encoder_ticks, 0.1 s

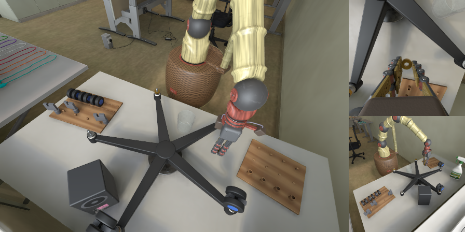R joints -49 22 28 79 0 50 113, 445 481 142, 0 0 -100, -90 -43 0, 25. Torso joints 184. Base. Camera 790 539 679, -48 -41 -78, -70 71 6
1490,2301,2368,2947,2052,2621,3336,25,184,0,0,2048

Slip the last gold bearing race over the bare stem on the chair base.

1554,2280,2366,2962,2046,2632,3276,0,184,0,0,2048
